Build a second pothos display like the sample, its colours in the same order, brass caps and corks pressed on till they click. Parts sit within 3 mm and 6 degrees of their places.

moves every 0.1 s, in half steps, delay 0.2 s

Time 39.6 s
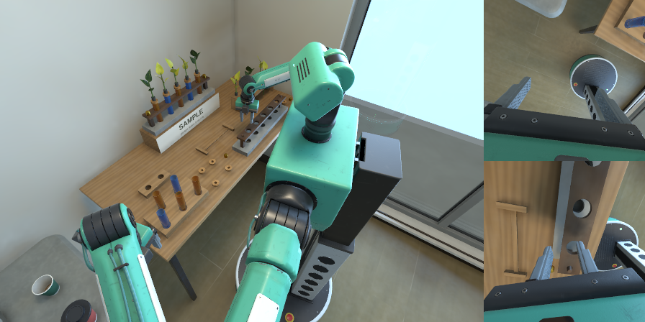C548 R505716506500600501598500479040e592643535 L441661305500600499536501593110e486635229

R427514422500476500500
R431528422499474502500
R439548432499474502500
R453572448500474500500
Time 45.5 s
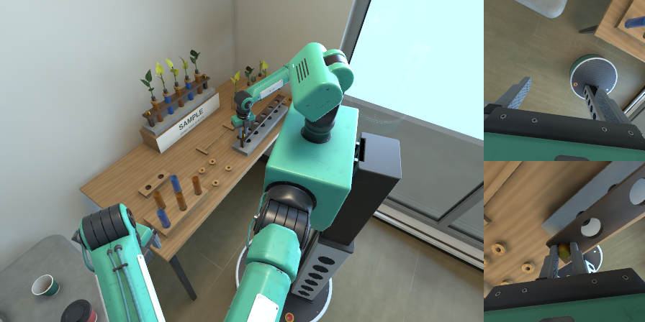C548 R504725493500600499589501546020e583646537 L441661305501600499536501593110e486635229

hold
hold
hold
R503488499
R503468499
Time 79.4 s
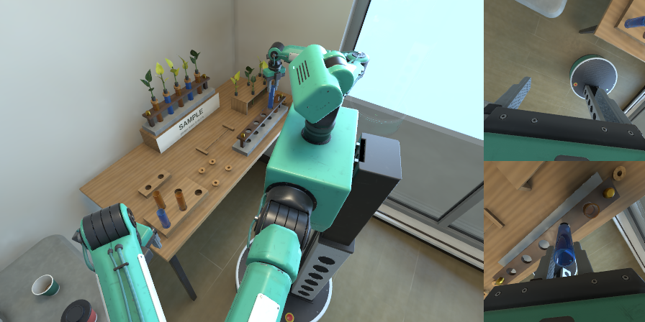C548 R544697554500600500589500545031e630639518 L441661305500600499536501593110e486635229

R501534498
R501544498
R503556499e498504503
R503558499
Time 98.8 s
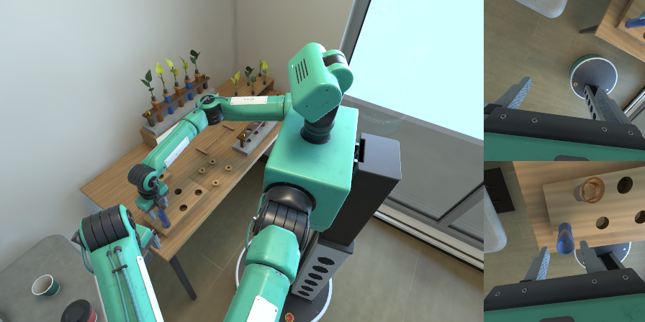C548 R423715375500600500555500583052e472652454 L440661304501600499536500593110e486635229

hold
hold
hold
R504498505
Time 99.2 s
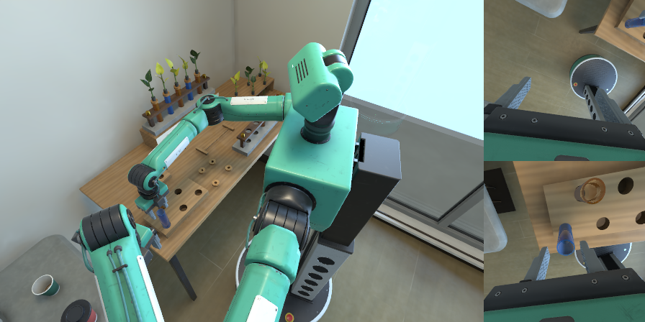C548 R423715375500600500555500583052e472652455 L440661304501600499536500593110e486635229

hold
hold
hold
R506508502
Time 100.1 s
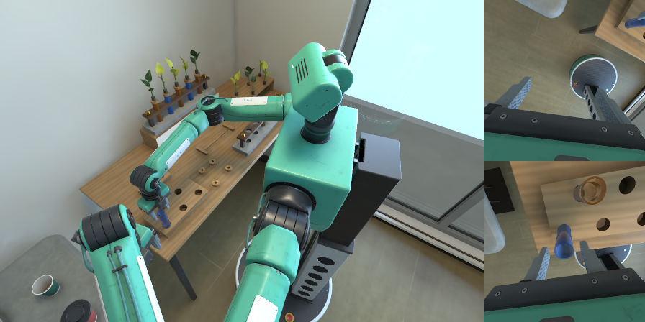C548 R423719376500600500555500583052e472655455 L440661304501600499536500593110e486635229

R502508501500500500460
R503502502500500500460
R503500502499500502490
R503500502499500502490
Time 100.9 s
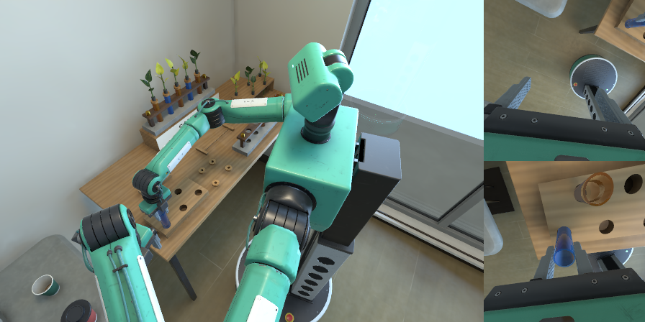C548 R423723375500600500556500583031e472656454 L441661304500600499536500593110e486635229

hold
R503480502
R503458502
R505438503
R512432510
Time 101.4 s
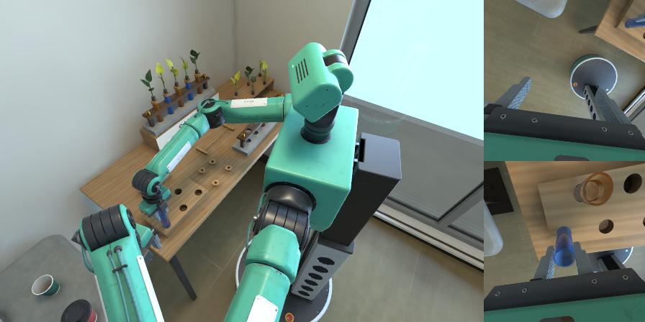C548 R423720376500600500556500583031e472654455 L440661304501600499536500593110e486635229

R528432534
R545440560
R558452580
R564462589
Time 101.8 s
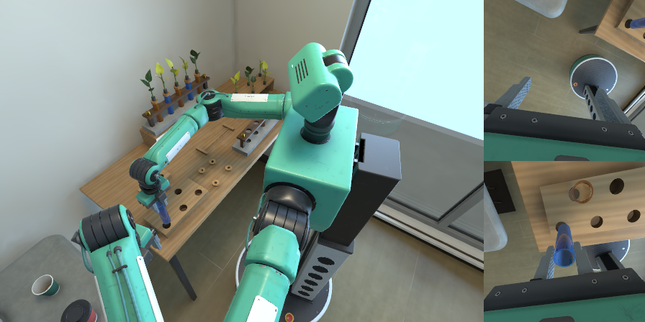C548 R427707380500600500556500583031e473647464 L440661304501600500536500593110e486635229

R566472593
R569478592
R569482592501498498500
R568484594
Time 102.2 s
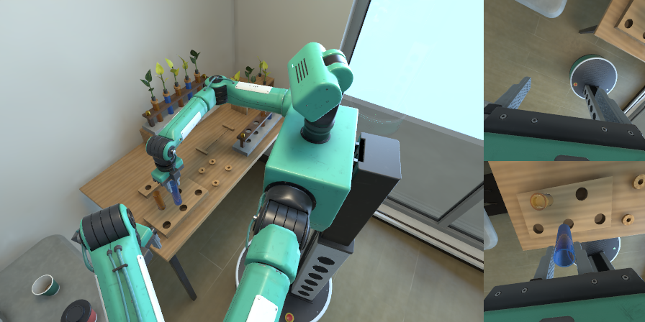C548 R439700399499600500556501583031e482644486 L441661304501600499536500593110e486635229

R570486595
R570488595
R570490595
R570490595
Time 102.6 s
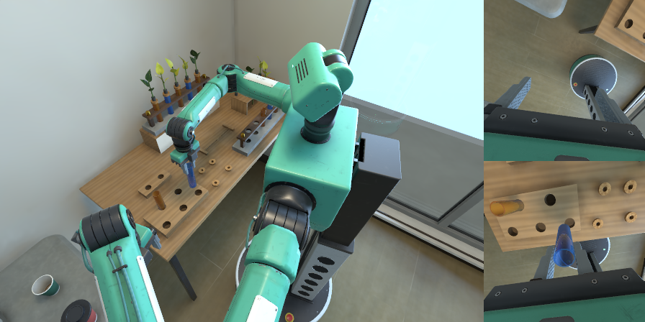C548 R452697418500600500555500584031e495643505 L440661304501600500536500593110e486635229

R568488594
R568488594
R570488595
R570490595
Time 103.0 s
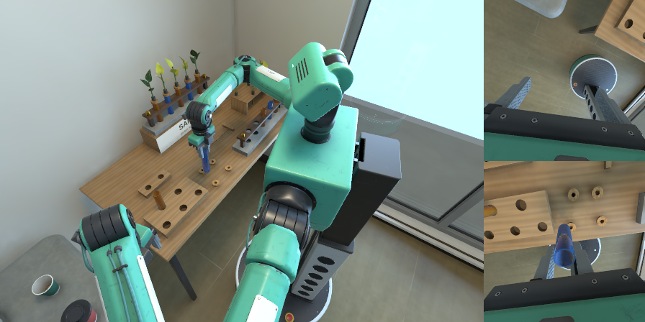C548 R466695438500600500555500584031e514642521 L440661304501600499536500593110e486636229

R570490595
R568490594
R568488594500500500500e630488538
R568488594
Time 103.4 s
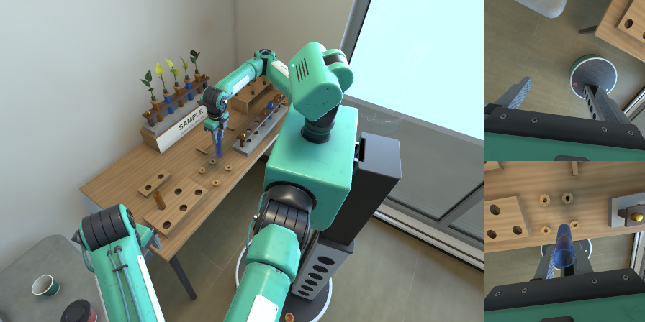C548 R479693458500600500555500584031e539642533 L440661304501600499536500593110e486636229

R568488594
R569488592
R569488592
R568490591
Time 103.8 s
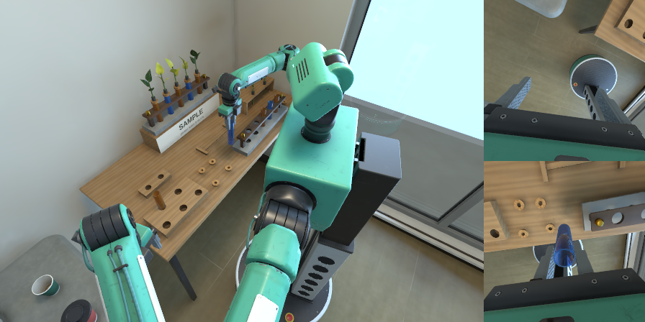C548 R493690478500600500555500584031e568640538 L441661305501600499536500593110e486636229

R566492593
R566496593
R568500594
R568504591
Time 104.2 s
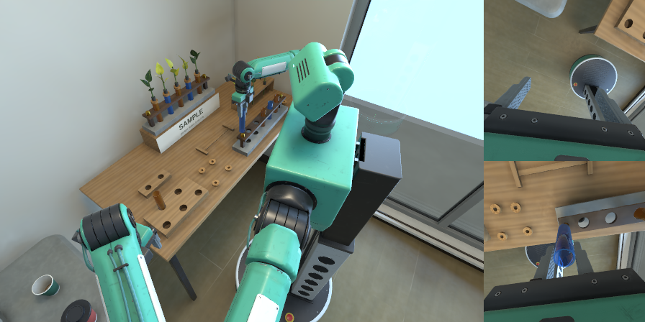C548 R506689498500600500555500584031e595640535 L441661305501600499536500593110e486635229

R561512582
R552522571
R534528548e538502482
R520528525
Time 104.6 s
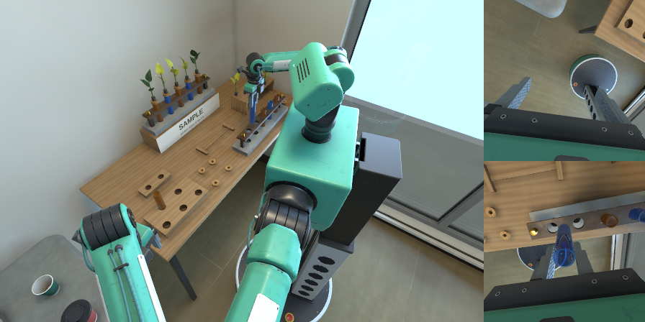C548 R519691516500600500555501584031e613638528 L441661305500600499536500593110e486635229

R509516508
hold
hold
hold
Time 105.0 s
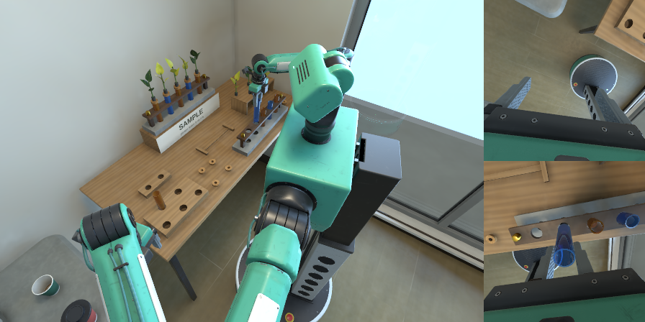C548 R522696522500600500555500584031e616639527 L441661305500600499536501593110e486635229

R501498498
hold
R499498497
hold
hold
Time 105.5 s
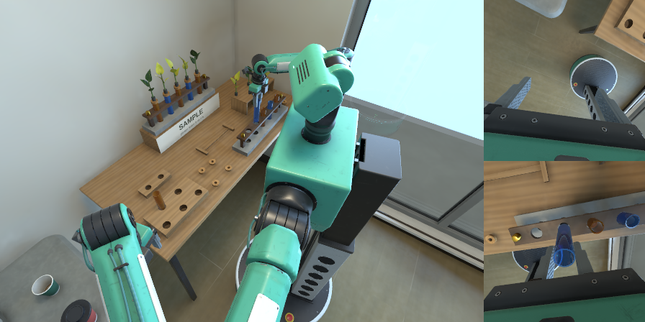C548 R522696521500600500555500584031e616639527 L441661305500600499536501593110e486635229

hold
R502504497
R503512495
R504518498
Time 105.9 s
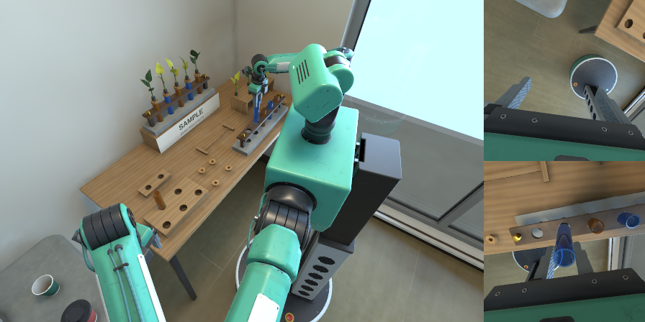C548 R522696521500600500555500584031e615639527 L441661305500600499536501593110e486635229

R503520499
R501528498
R501538498
R501552498
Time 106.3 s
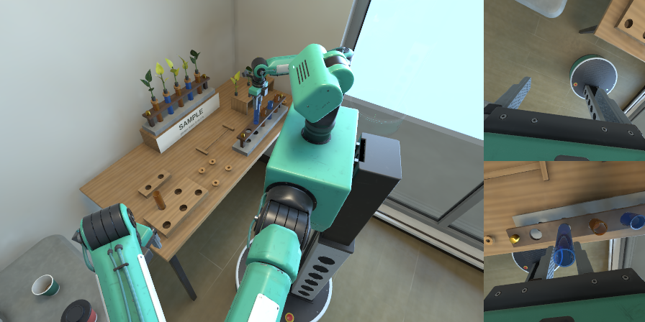C548 R522701521500600500555500584031e615638527 L441661305500600499536501593110e486635229

R501558498
R503556499
R503548499
R501540498
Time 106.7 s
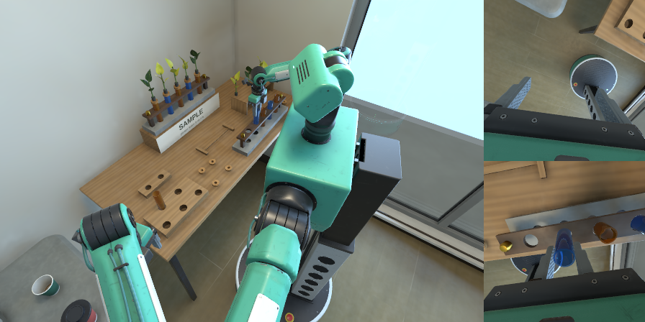C548 R522713521500600500555500584031e613638528 L441661305500600499536501593110e486635229

R501534498
R503526499
R503520499
hold
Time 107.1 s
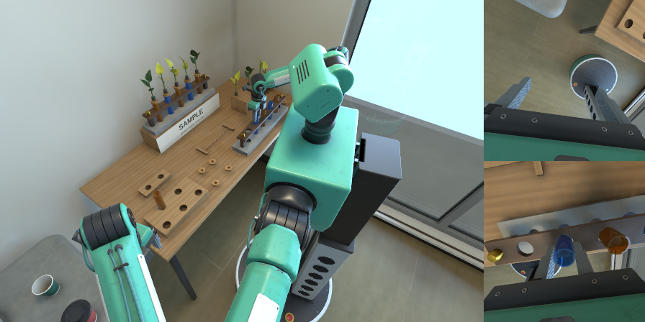C548 R522721521500600500555500584031e611639529 L441661305500600499536501593110e486635229

R501502498
hold
hold
R502498501500500500500
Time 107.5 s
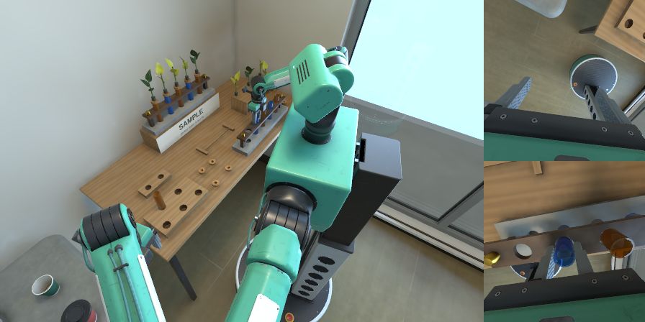C548 R522722521500600500555500584031e611639529 L441661304500600499536500593110e486635229

hold
hold
hold
R501500498500500500521
hold
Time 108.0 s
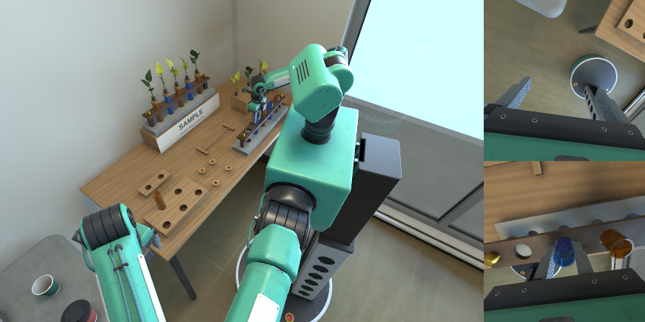C548 R522722521500600500555500584031e611639529 L441661305501600499536501593110e486635229

R501502498
hold
R503498499
R503482499
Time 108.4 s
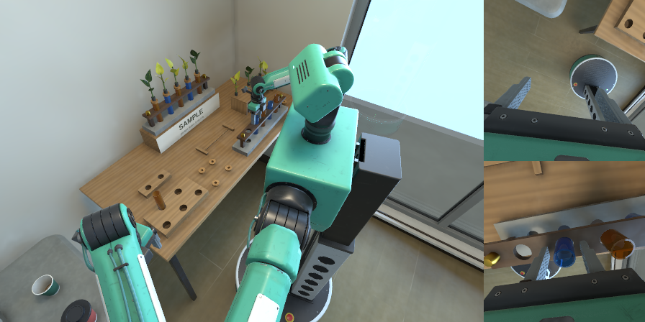C548 R522722521500600500555500584052e611639529 L441661305500600499536501593110e486635229

R501464498
R499446494
R497438491
R478440472
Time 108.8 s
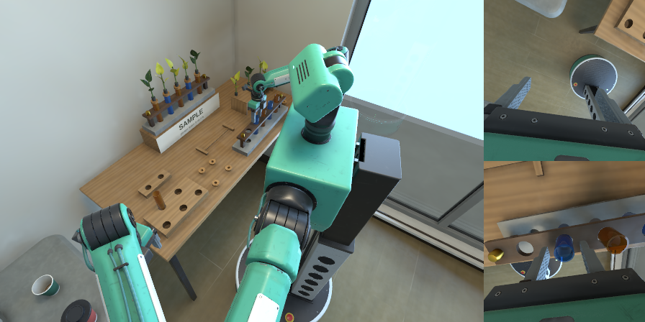C548 R522716520500600500555500584052e612638528 L441661305500600499536501593110e486635229

R454450449
R436464430
R429478421
R427488417
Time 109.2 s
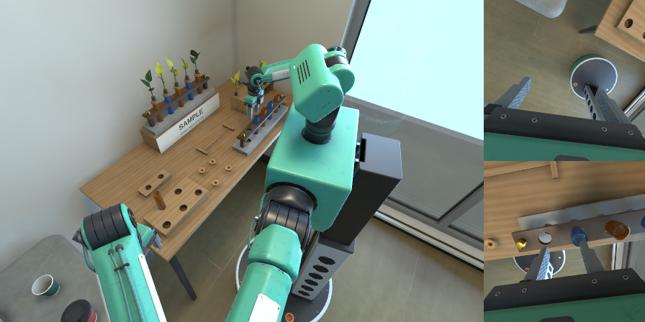C548 R514705511500600500555500584052e604640532 L441661305500600499536501593110e486635229

R427494417
R428498416e377518521
R426500415
R425500416
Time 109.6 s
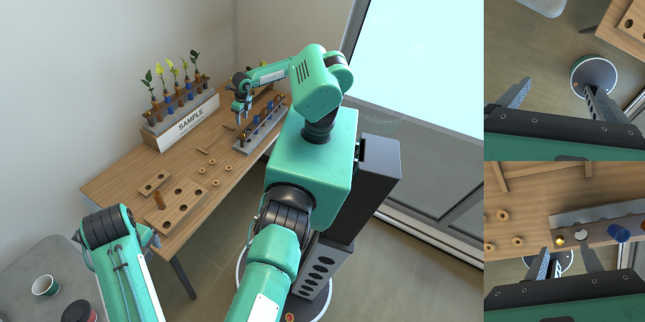C548 R499704493501600500555499584052e580645537 L441661305500600499536501593110e486635229

R425504416
R427504417
R427504417
R427504417
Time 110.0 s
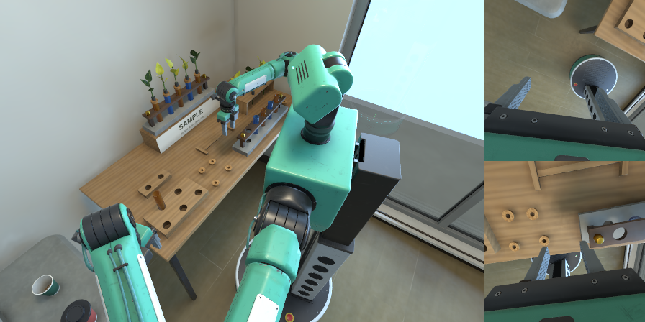C548 R483705476501600500555499584052e553649536 L440661305500600499536501593110e486635229

R427504417e380512461
R427504417e384510454
R427504417e389510447
R430504417e395512442
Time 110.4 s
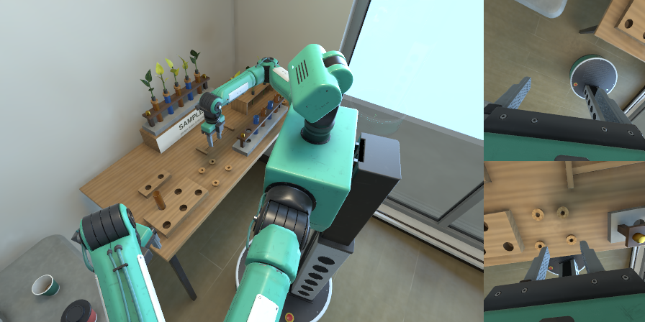C548 R467706458501600500555499584052e528652528 L440661304500600499536501593110e486635229

R427502417e403508440
R427504417e406506432
R429504419
R428504420
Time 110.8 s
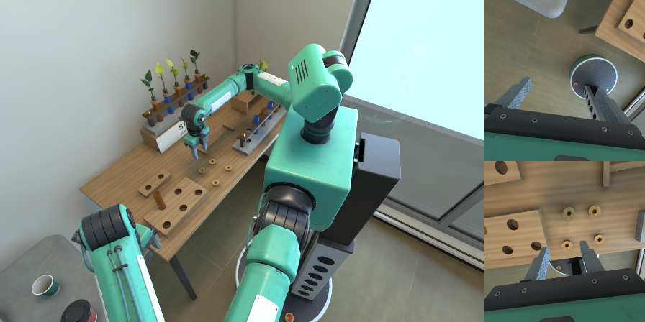C548 R452707440501600500555499583052e507654515 L440661304500600499536501593110e486635229

R428504420
R426506419
R428506420
R428508420
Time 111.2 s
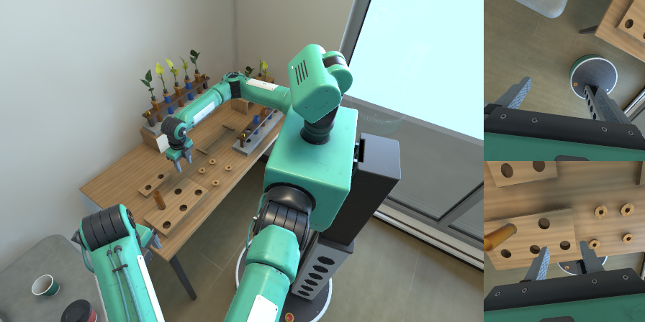C548 R436709422501600500555499584052e491655498 L440661304500600499536501593110e486635229

R428508420
R433512426
R441514433
R456518453
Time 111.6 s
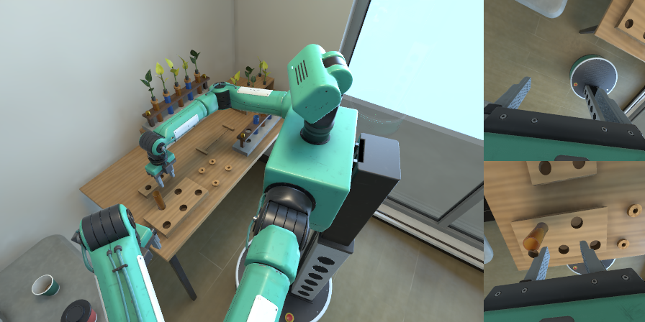C548 R421711405501600500555499584052e479655478 L440661304500600499536501593110e486635229

R473518471
R488512490
hold
hold
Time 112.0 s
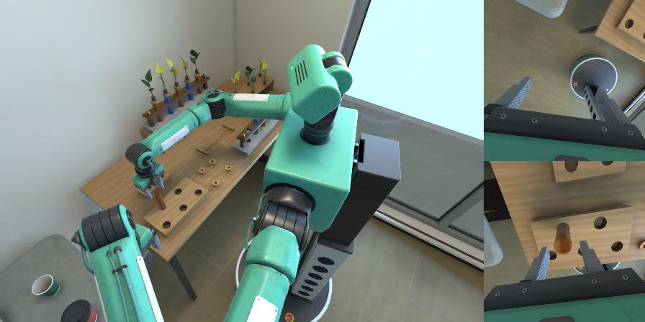C548 R414715397501600500555499584052e475656468 L440661304501600499536500593110e486635229

hold
hold
hold
hold
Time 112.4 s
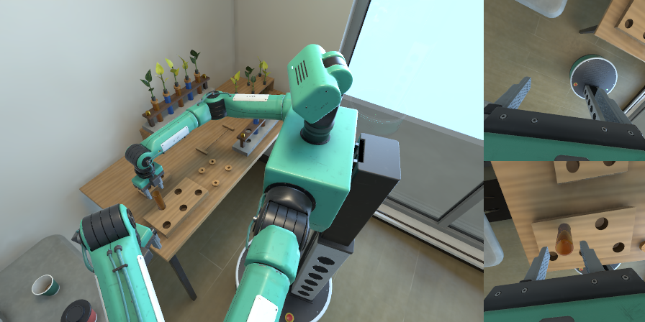C548 R414715397500600500555500584052e475656468 L440661304501600499536500593110e486635229

R505498503
hold
hold
hold
R503508499
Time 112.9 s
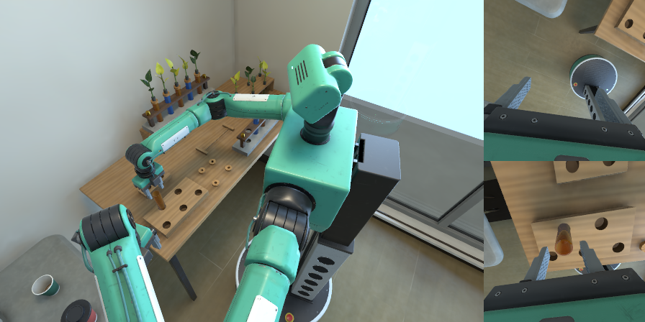C548 R414715397500600500555500584052e475656468 L440661304501600499536500593110e486635229

R503520499
R502528501
R502528501
R503524502
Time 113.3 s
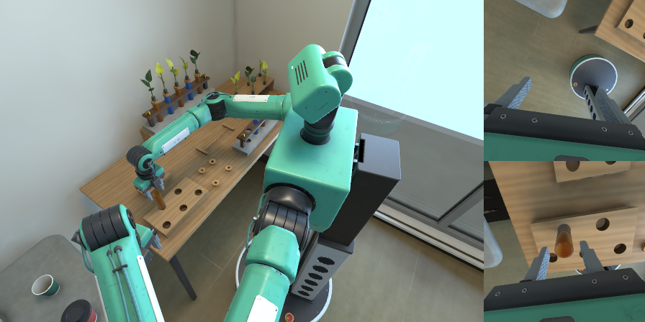C548 R414718397500600500555500584052e476658468 L440661304501600499536500593110e486635229

R503518502500500500460
R503510502499500502460
R502504501499500502460
R502500501500500500468
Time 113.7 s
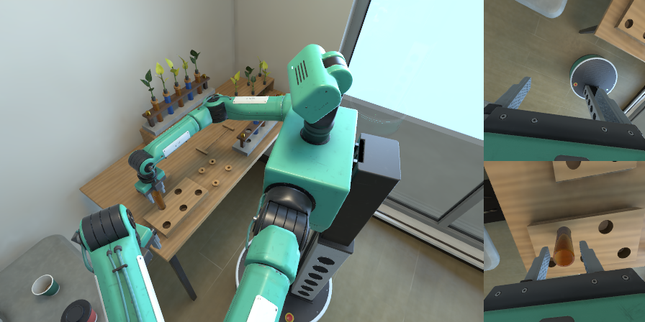C548 R414723397500600500555500584032e476660467 L440661304501600499536500593110e486635229

hold
hold
hold
hold
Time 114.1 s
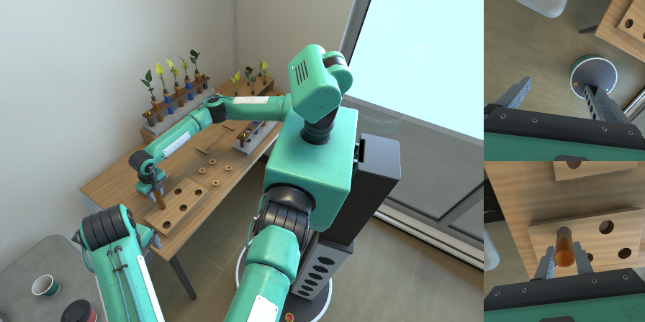C548 R414723397500600500555500584031e476660467 L441661304501600499536500593110e486635229

hold
R503480502
R503460502
R503438502499502502500
R510428506500504500500
R527422525500506500500
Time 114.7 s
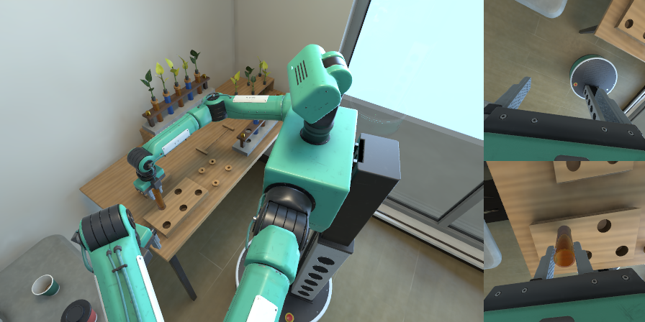C548 R414716397500600500555500583031e476657468 L440661304501600499536500593110e486635229

R546428544500510500500
R562446566500514500500
R572464577500516500500
R578476581498518499500
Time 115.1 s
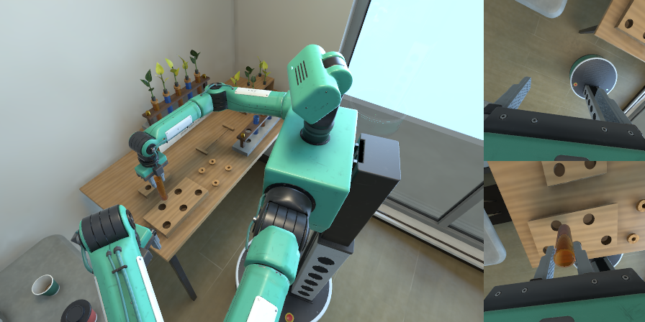C548 R422702406499600500561500579031e479650480 L440661304501600499536500593110e486635229

R580484580499518497500e554508582
R580488582501518498500
R578488581501518498500
R580486582501518498500
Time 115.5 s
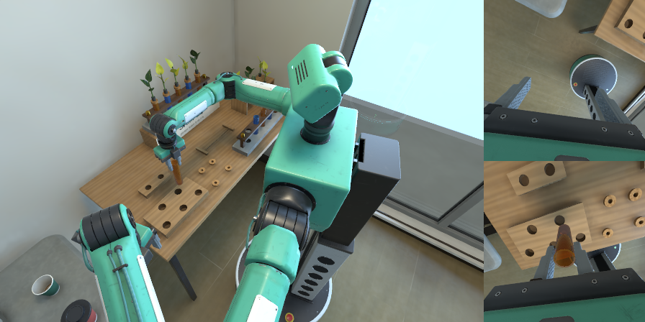C548 R437698423499600500571501571031e491651499 L440661304501600499536500593110e486635229

R580486582499518497500
R580486582498518499500
R580488582500516500500
R580488582500516500500
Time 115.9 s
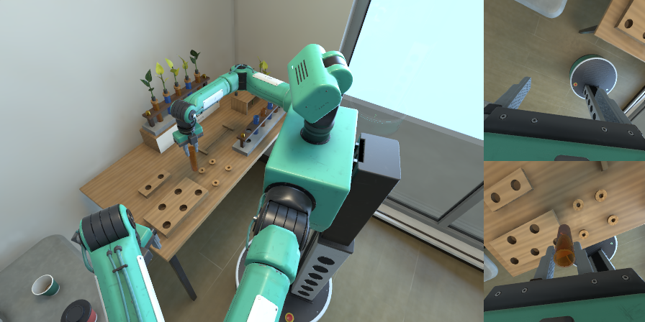C548 R453695440500600500579501561031e507650515 L440661304501600499536500593110e486635229

R580488582499518497500
R580488582499518497500
R580488582501518498500
R580486582500518500500
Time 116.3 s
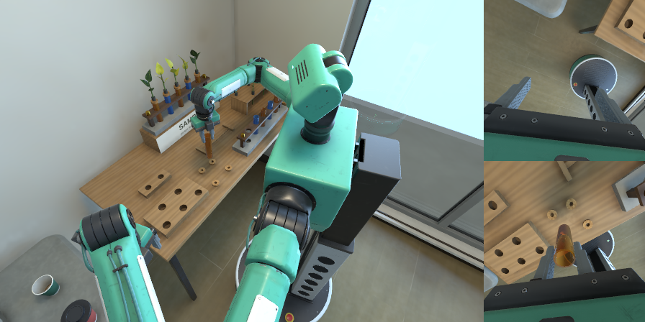C548 R468693457500600500586500551031e528649528 L440661304501600499536500593110e486636229

R579486584500518500500
R578488581500518500500
R577486580501518498500e621480518
R577486580501518498500e622478510
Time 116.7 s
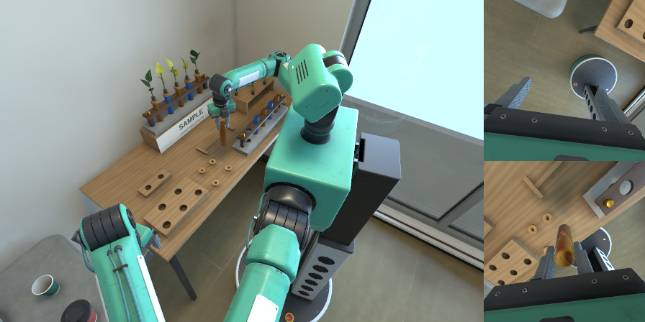C548 R484690475499600500592501539031e554647536 L441661305501600499536500593110e486635229

R577486580500516500500e629482500
R578490581500516500500
R578498579500514500500
R570514569500510500500
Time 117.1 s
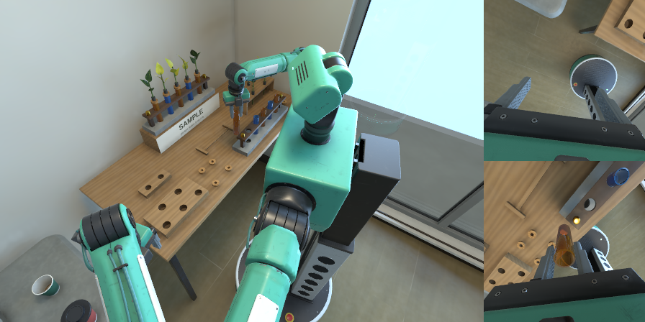C548 R500688492500600500596501528031e581642537 L441661305500600499536500593110e486635229

R556528557501506498500
R534536536501506498500
R514532516
R505520503500502500500
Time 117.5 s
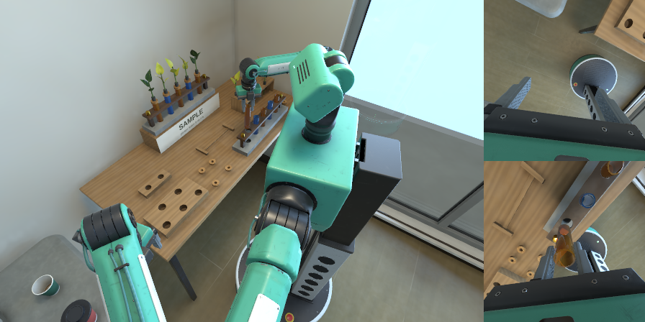C548 R511693504500600500598500522031e599640533 L441661305500600499536501593110e486635229

hold
hold
hold
hold
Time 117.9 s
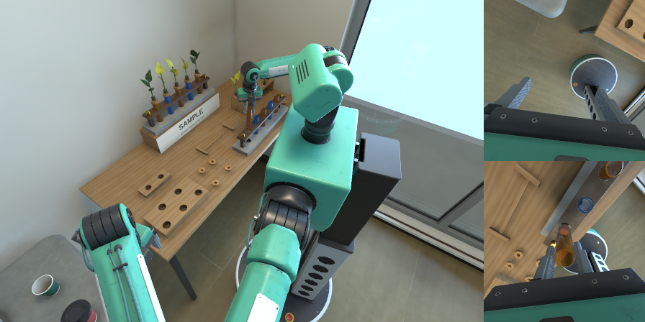C548 R511696505500600500598500521031e601640533 L441661305501600499536501593110e486635229

hold
R501498498
R499498497
hold
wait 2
